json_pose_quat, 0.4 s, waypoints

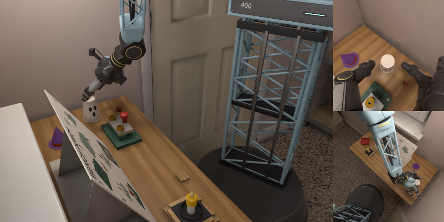R 453 -517 848, 16 -63 -76, -97 -24 0, 70, tips 0 -48 176, 30 125 157, 0 45 178, -30 125 156. Base. Camera 1122 295 1392, -69 -49 -53, -57 82 -1
{"arm": {"position": [0.453, -0.517, 0.848], "rotation": [0.213, 0.738, -0.578, 0.275], "gripper": 0.070, "thumb": [0.000, -0.048, 0.176], "index": [0.030, 0.125, 0.157], "middle": [0.000, 0.045, 0.178], "ring": [-0.030, 0.125, 0.156]}, "base": [0.000, 0.000, 0.000]}

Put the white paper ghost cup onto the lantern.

{"arm": {"position": [0.458, -0.536, 0.794], "rotation": [0.212, 0.740, -0.578, 0.272], "gripper": 0.071, "thumb": [0.000, -0.047, 0.176], "index": [0.030, 0.124, 0.157], "ring": [-0.030, 0.125, 0.157]}}
